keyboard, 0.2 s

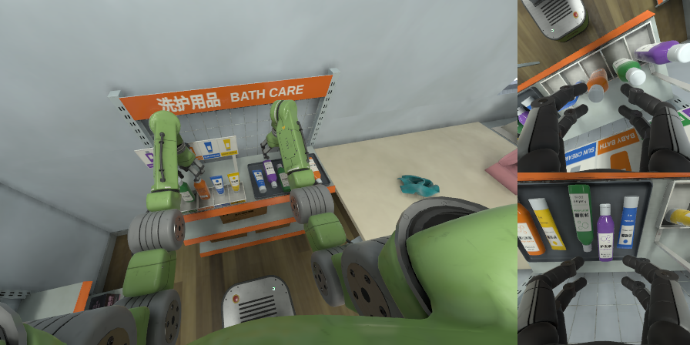R 72 590 552, -5 98 20, -98 0 -22, 55, tips 18 -36 147, 18 36 147, -18 36 147, -18 -36 147. L -284 583 422, -1 100 -1, -96 0 28, 47, tips 19 32 147, 18 -32 146, -18 -32 146, -18 32 146. Base. Camera 781, 0 80 59, 100 0 0

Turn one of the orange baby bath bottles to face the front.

L> d12 f2 w3 e8
